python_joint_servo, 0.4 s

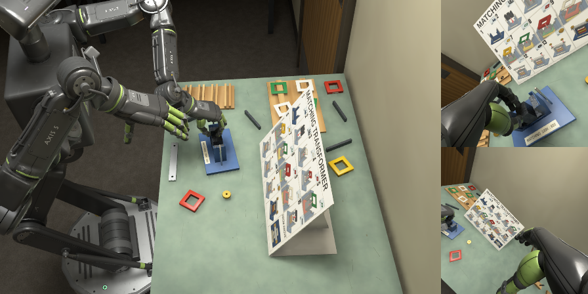R joints 36 115 14 108 117 -93 22, 287 -401 499, 0 0 -100, 100 0 0, 96, tips 15 -12 123, 21 106 124, 4 106 125, -13 107 122, -28 104 102. L joints 98 -1 -115 101 52 -76 110, 451 -84 106, 6 4 -100, -100 6 -6, 14, tips 15 -32 124, 24 -61 125, 7 -61 125, -10 -41 63, -22 -40 57. Torso joints 447. Base. Camera 321 -1084 1234, 10 63 -77, 97 -22 -6
right.servo_j([0.625, 2.003, 0.242, 1.882, 2.049, -1.630, 0.383])
right.gripper.move(0.096)
right.move_thumb(0.015, -0.012, 0.123)
right.move_index(0.021, 0.106, 0.124)
right.move_middle(0.004, 0.106, 0.125)
right.move_ring(-0.013, 0.107, 0.122)
right.move_little(-0.028, 0.104, 0.102)
left.servo_j([1.713, -0.012, -2.001, 1.758, 0.912, -1.318, 1.911])
left.gripper.move(0.014)
left.move_thumb(0.015, -0.032, 0.124)
left.move_index(0.024, -0.061, 0.125)
left.move_middle(0.007, -0.061, 0.125)
left.move_ring(-0.010, -0.041, 0.063)
left.move_little(-0.022, -0.040, 0.057)
torso.move(0.447)
base.move(0.000, 0.000, 0.000)

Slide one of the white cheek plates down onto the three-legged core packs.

right.servo_j([0.620, 2.006, 0.244, 1.880, 2.050, -1.628, 0.383])
left.servo_j([1.747, 0.052, -1.987, 1.627, 0.979, -1.195, 1.718])
left.gripper.move(0.066)
left.move_thumb(0.015, -0.004, 0.124)
left.move_index(0.024, -0.089, 0.125)
left.move_middle(0.007, -0.087, 0.125)
left.move_ring(-0.010, -0.041, 0.065)
left.move_little(-0.022, -0.040, 0.058)
